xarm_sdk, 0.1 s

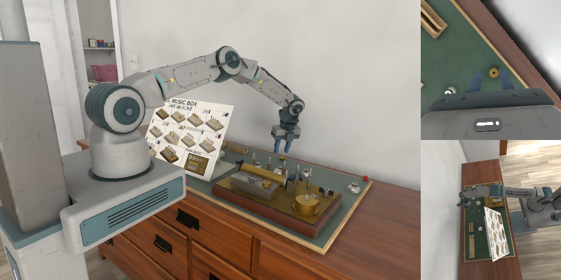R 757 -122 61, 18 22 -96, 78 -62 0, 38. Base. Camera -273 -589 462, 72 62 -31, 65 -76 0
arm.set_servo_cartesian([757.1, -121.9, 61.3, -179.9, -16.5, 51.3])
arm.set_gripper_position(293)
base.move(0.0, 0.0, 0.0)

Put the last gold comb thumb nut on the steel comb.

arm.set_servo_cartesian([757.7, -122.8, 58.7, -180.0, -16.5, 51.3])
arm.set_gripper_position(355)
base.move(-0.1, 0.0, 0.0)
